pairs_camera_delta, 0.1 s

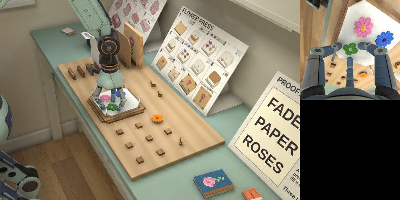R -141 14 1285, -3 80 59, 90 -23 36, 46, tips 0 -31 147, 27 16 147, -27 15 147. Base. Camera 1632, 3 -81 -59

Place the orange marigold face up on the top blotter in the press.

position x=+2 y=-7 z=-6 grip=+8 thumb thumb_x=+0 thumb_y=-4 thumb_z=+0 index index_x=+4 index_y=+2 index_z=+0 middle middle_x=-4 middle_y=+2 middle_z=+0 | base forward=+0 left=+0 turn_left=+0.0
